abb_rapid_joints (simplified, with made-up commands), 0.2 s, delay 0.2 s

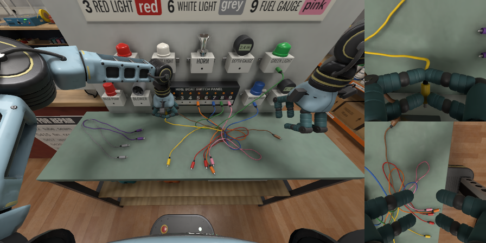R joints 130 76 -105 118 -70 107 41, 375 -319 219, -1 0 -100, -100 -4 1, 25, tips 19 -21 109, 19 21 109, -19 21 109, -19 -20 109. L joints 117 14 -126 79 -58 69 143, 534 74 91, 3 0 -100, -4 100 0, 0, tips 19 5 108, 19 -6 108, -19 -9 108, -19 10 108. Torso joints 645. Base. Head 0 48. Camera 133 -1 503, 67 0 -75, 0 -100 0
T_ROB_R: MoveAbsJ [129.7,76.4,-105.0,117.9,-70.2,106.8,40.8], v10, fine, tool0;
T_ROB_R: g_MoveTo 25.4;
T_ROB_R: Set_thumb [18.6,-21.1,108.9];
T_ROB_R: Set_index [18.6,20.6,108.9];
T_ROB_R: Set_middle [-18.6,21.0,108.6];
T_ROB_R: Set_ring [-18.6,-20.3,108.9];
T_ROB_L: MoveAbsJ [117.1,14.3,-126.3,78.6,-57.9,69.0,142.6], v10, fine, tool0;
T_ROB_L: g_MoveTo 0.0;
T_ROB_L: Set_thumb [18.6,5.3,108.4];
T_ROB_L: Set_index [18.6,-6.2,108.4];
T_ROB_L: Set_middle [-18.6,-9.2,107.8];
T_ROB_L: Set_ring [-18.6,9.9,107.7];
Set_torso [644.6];
Set_base [0.0,0.0,0.0];
Set_head [-0.1,48.0];

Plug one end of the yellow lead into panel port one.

T_ROB_R: MoveAbsJ [129.7,76.4,-105.0,117.8,-70.2,106.8,40.7], v10, fine, tool0;
T_ROB_R: g_MoveTo 25.6;
T_ROB_R: Set_thumb [18.6,-21.7,108.7];
T_ROB_R: Set_index [18.6,20.7,108.7];
T_ROB_R: Set_middle [-18.6,21.1,108.5];
T_ROB_R: Set_ring [-18.6,-20.2,109.0];
T_ROB_L: MoveAbsJ [111.7,13.9,-130.5,84.4,-61.9,60.2,149.4], v200, fine, tool0;
T_ROB_L: Set_thumb [18.6,-5.6,99.4];
T_ROB_L: Set_index [18.6,9.1,94.9];
T_ROB_L: Set_middle [-18.6,4.3,98.1];
T_ROB_L: Set_ring [-18.6,-3.4,97.8];
